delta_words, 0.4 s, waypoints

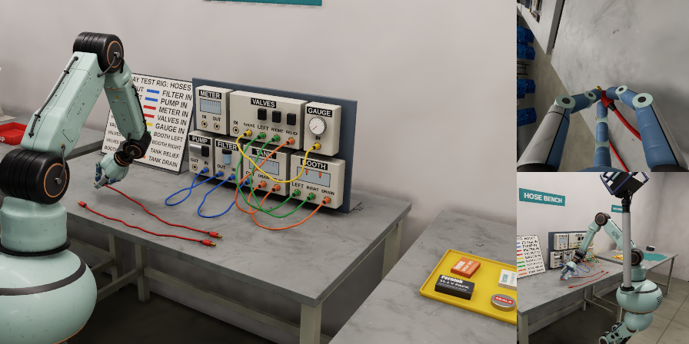R -525 689 1757, -62 67 41, 53 74 -40, 11, tips 0 -11 147, 14 6 147, -14 7 146. Base. Camera 748, 0 35 94, 100 -1 0

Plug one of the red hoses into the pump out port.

R right 67 up 5 away 24 tipnear 11 cw 18 tipright 12 close 11t500502499i490498496m510498496 B500500500
